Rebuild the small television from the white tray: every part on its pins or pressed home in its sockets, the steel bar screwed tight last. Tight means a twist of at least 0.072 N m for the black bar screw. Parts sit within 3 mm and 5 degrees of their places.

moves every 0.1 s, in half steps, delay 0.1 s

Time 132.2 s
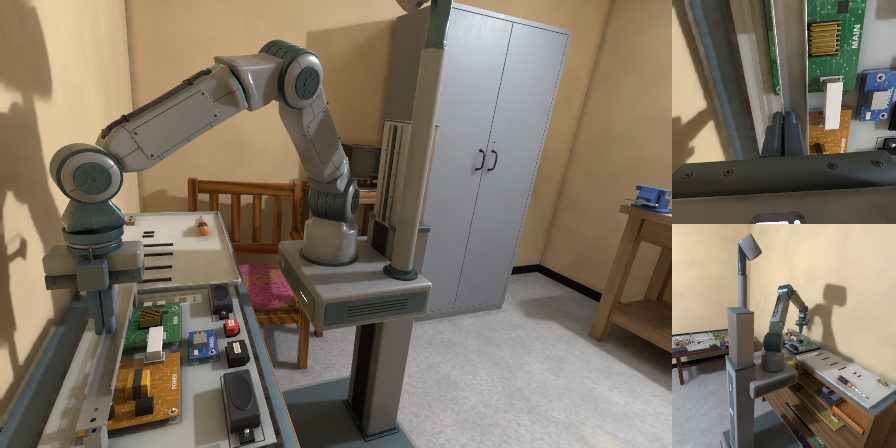C517 R420588372500600500593500536001e478489427

R500508502
R500512502
R500500500
hold
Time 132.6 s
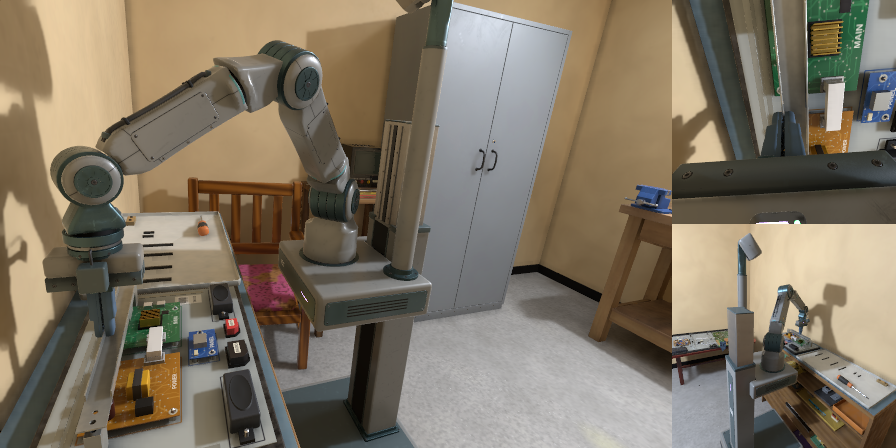C517 R420588372500600500593500536001e477489427

hold
hold
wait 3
R502500502
R502502502500500502500
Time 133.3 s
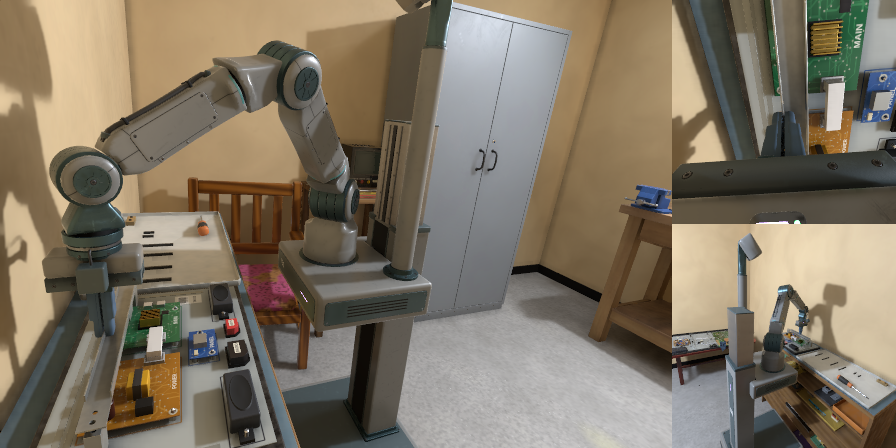C517 R420588372500600500593500536001e477489427

R502506500
R500510500
R500512500
hold
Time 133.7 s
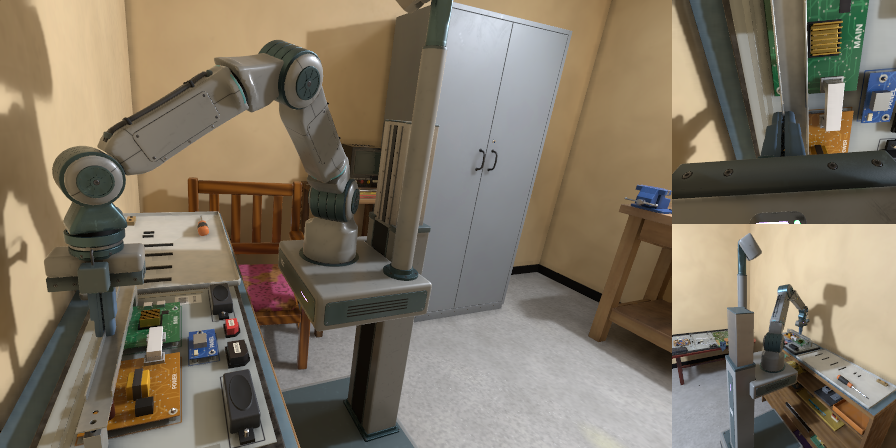C517 R420588372499600499593501536001e478489427

hold
R502510500
R502506500
R502504502
R502508502
R502510502
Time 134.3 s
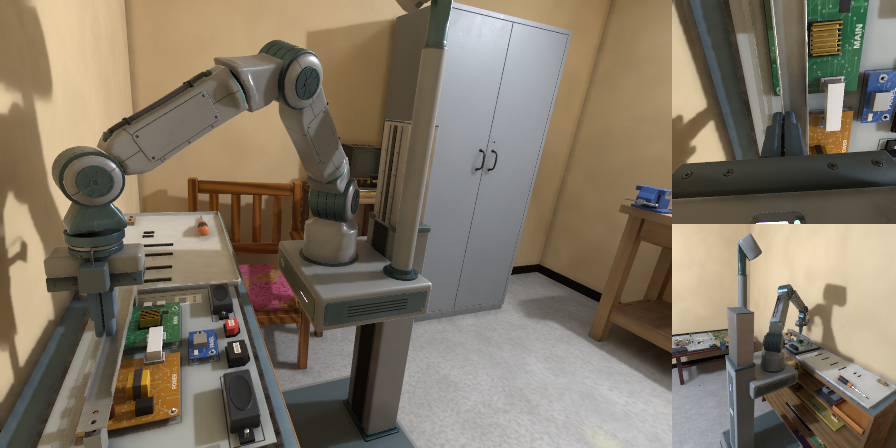C517 R421588372499600500593501536001e478489427

R502512500
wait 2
R502510500
R502508502
R504504502
R504508502
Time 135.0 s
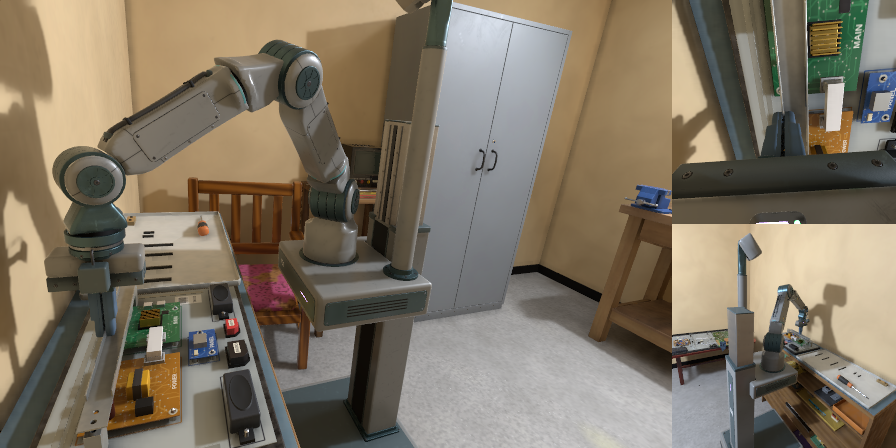C517 R421588372499600500593501536001e478489427

R502510500
hold
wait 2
R502506500
R502504500
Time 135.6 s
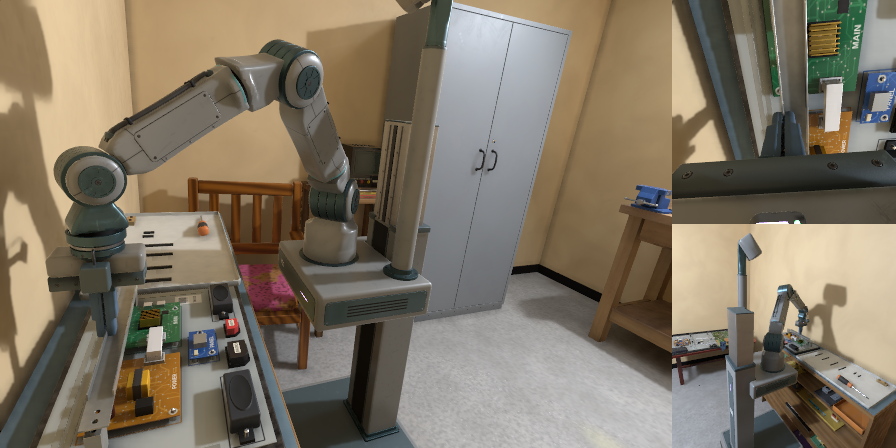C517 R421588373499600500593501536001e478489427

R504508502
R502510502
R502512500
hold
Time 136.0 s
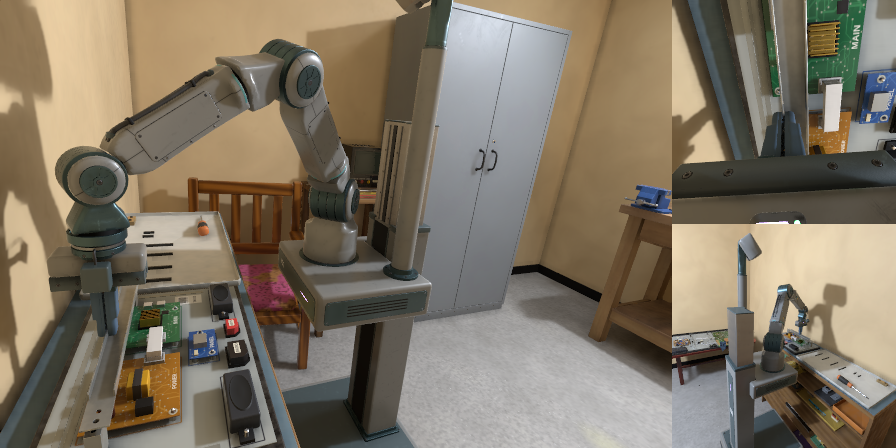C517 R421588373499600500593501536001e478489427

hold
R502510500
R502508500
R504504500
R504508500
R502510500
R502512500
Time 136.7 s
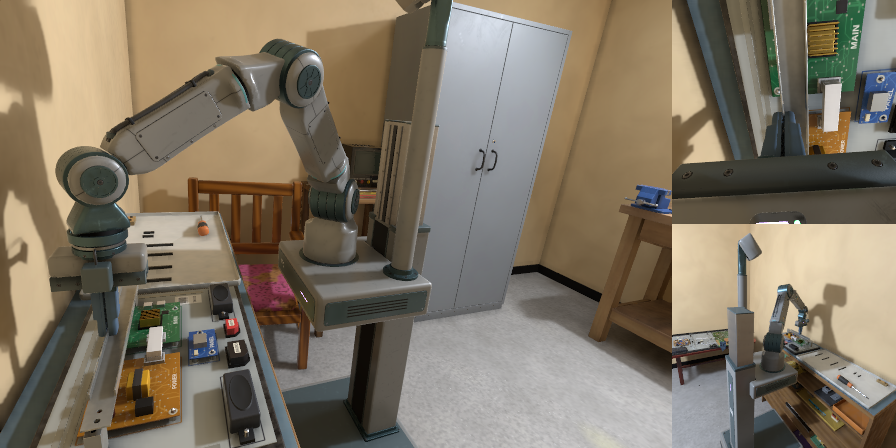C517 R421588373499600500593501536001e478489427

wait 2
R502506500
R502502500
R500498498
R500494496500502500500
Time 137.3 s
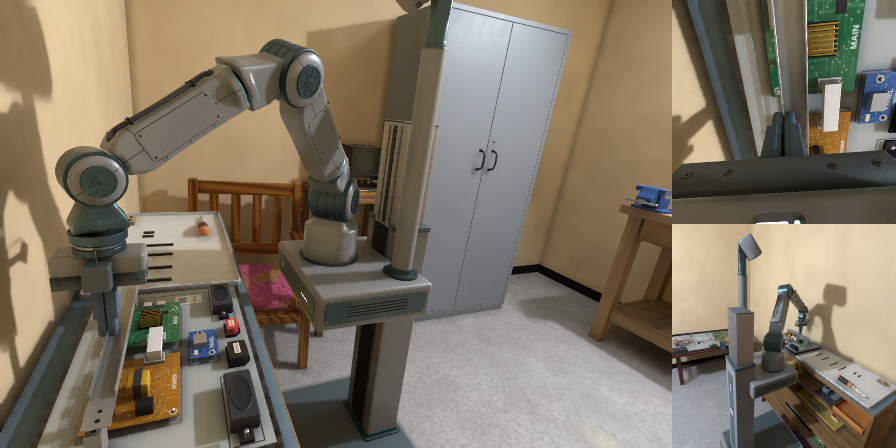C517 R421588373499600500593501536001e478489428

R498492494
R498492496
R500496498
hold
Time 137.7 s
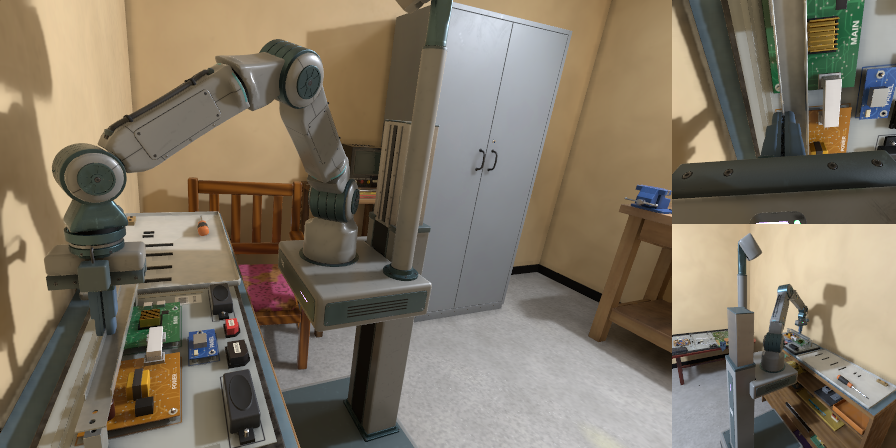C517 R421587372499600500594501535001e478489427

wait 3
R498498502
hold
R498500500
hold
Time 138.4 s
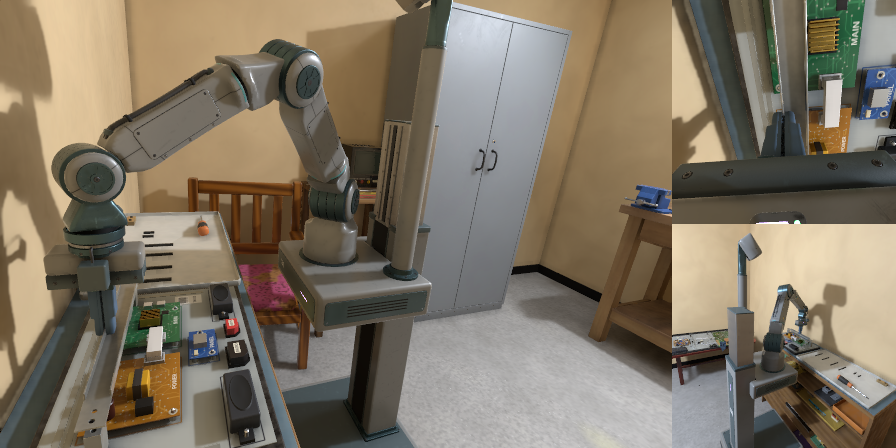C517 R421587372499600500594501535001e478489427

hold
hold
R500502502
R500506502
R500508500
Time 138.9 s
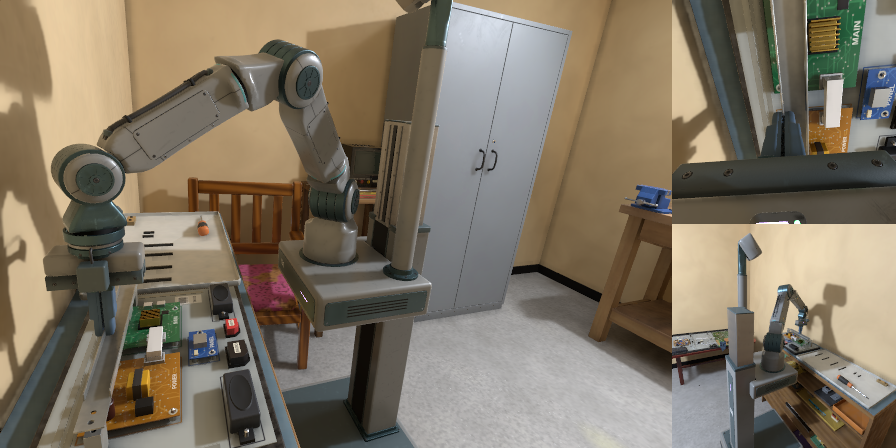C517 R421588372499600500594501535001e478489427

R500508500
R500508500
R500508500
R500506500
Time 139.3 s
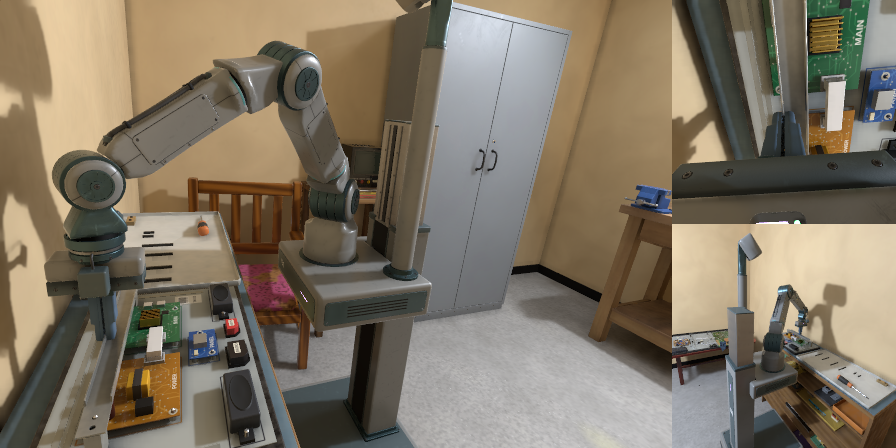C517 R421590372499600500594501535001e477490426

hold
hold
R500498500
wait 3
R500500500500500500512
hold
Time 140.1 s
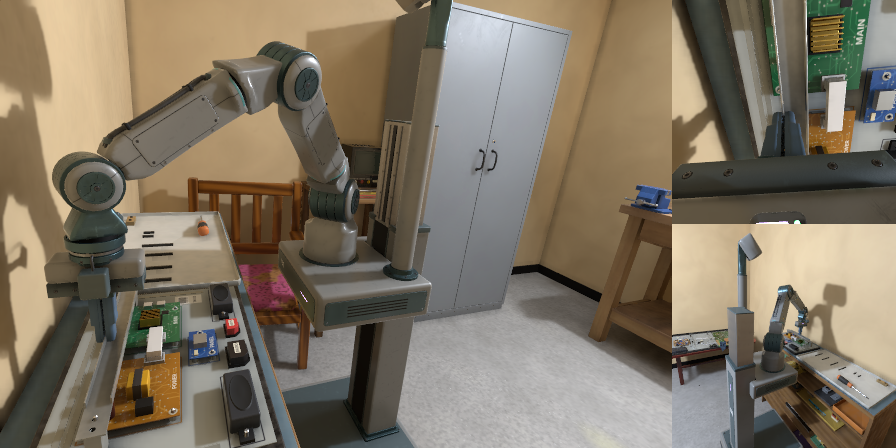C517 R421590372499600500594501535001e477490426

hold
hold
R500494502
R500476502
R496464510500502500500
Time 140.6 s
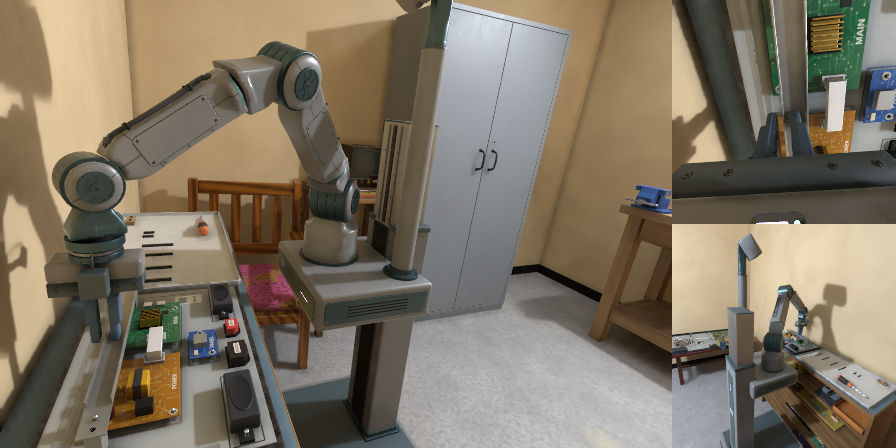C517 R421589372499600500594501535013e478489427

R491468526500508500500
R483482546500512500503
R478492565500516500500
R470500585500522500500
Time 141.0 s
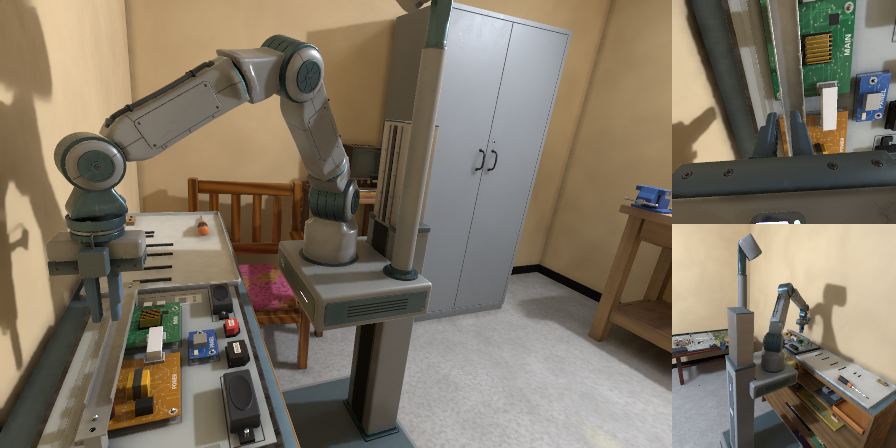C517 R419584377499600500595501531016e478486431

R465502603498528500500
R459504615498530500504e491476540
R457504619500530498500e489480538
R457504619500532498500e485484536
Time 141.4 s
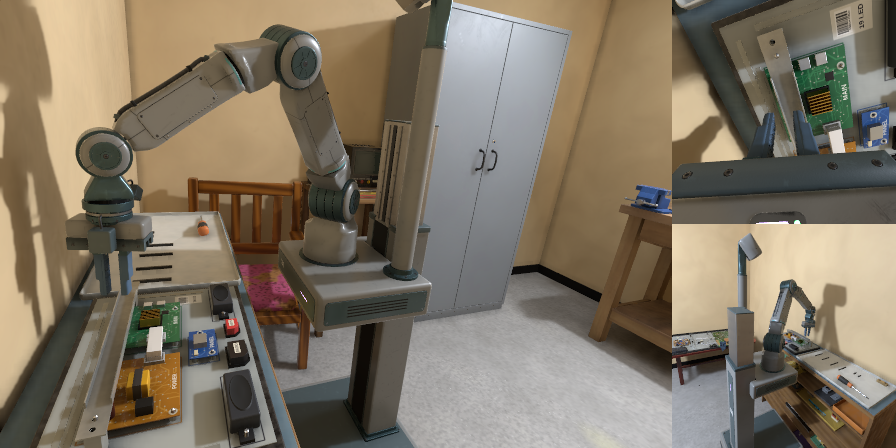C517 R410584401499600499600501510020e475479441

R455502621500532500500
R455502621500532500504
R453504619500532500500
R451506619500532500503
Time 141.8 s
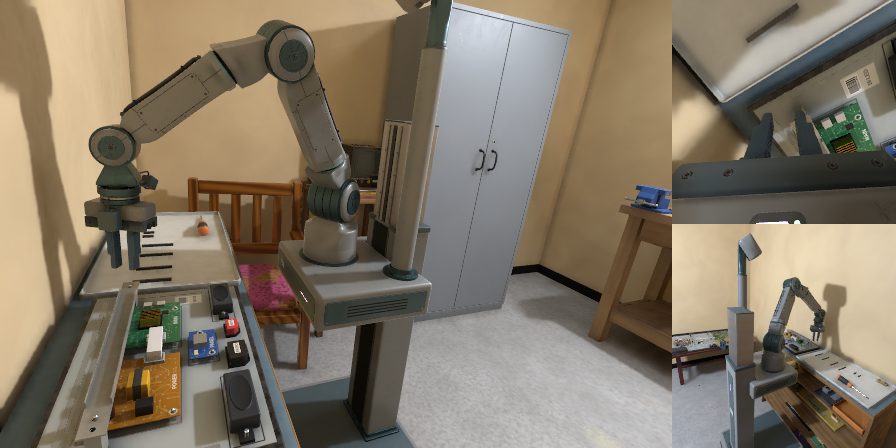C517 R401585426499600498599501486024e471477450

R451504619500532500500
R449504619500532500500e465506523
R449504617500532500500e461512521
R447504617500530500504e455514525
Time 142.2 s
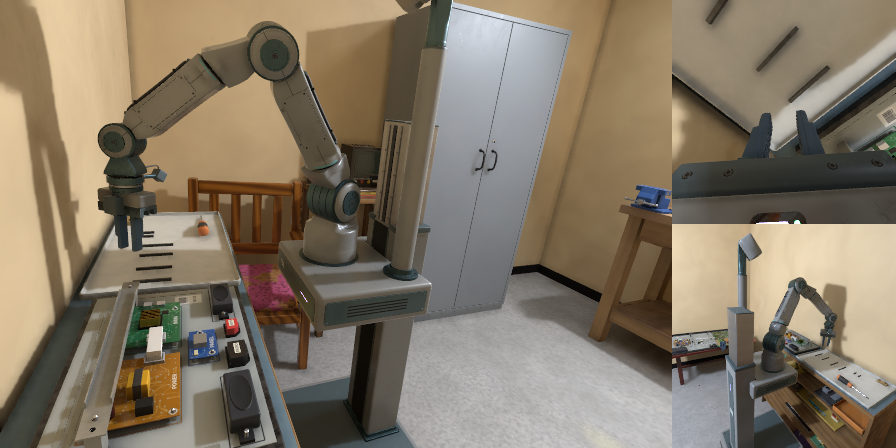C517 R391585449499600498594500465027e465477454

R445502617500530500500e449518527
R443504618500532502503e447522529
R443504616500532502500e443526532
R443502616498532502500e441532536
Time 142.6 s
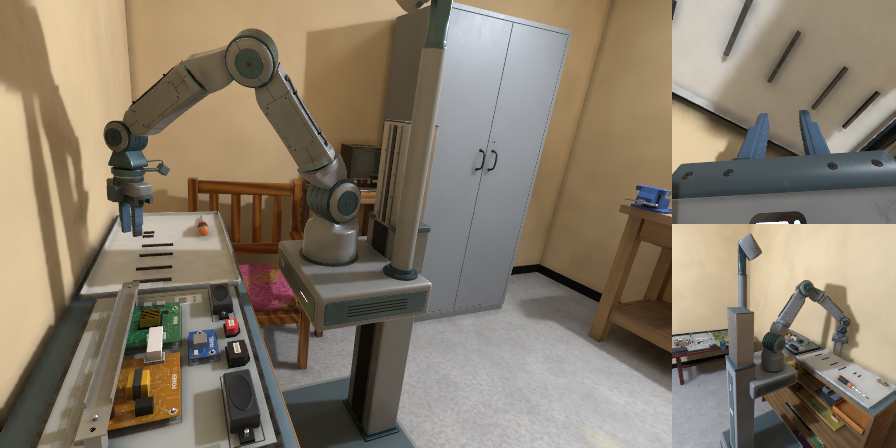C517 R378586477498600498582501442034e451482462

R441504618500532500500
R439504618500532500504
R439504616500532502500
R439504616500532502503
